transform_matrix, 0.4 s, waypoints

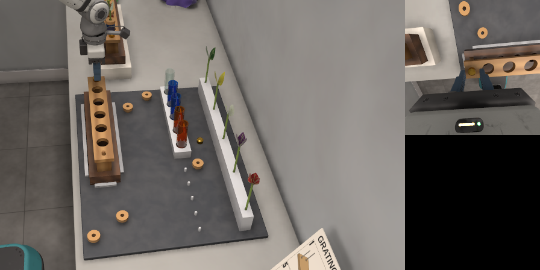R 508 280 142, 0 0 -100, 0 -100 0, 33. Base. Camera 481 -999 1154, 21 68 -70, 98 -20 9
matrix: 1.000 0.002 -0.001 0.508 0.002 -1.000 0.004 0.280 -0.001 -0.004 -1.000 0.142; gripper: 0.033
base: 0.000 0.000 0.000

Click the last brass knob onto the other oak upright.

matrix: 0.999 0.002 0.041 0.630 0.002 -1.000 0.007 0.192 0.041 -0.007 -0.999 0.170
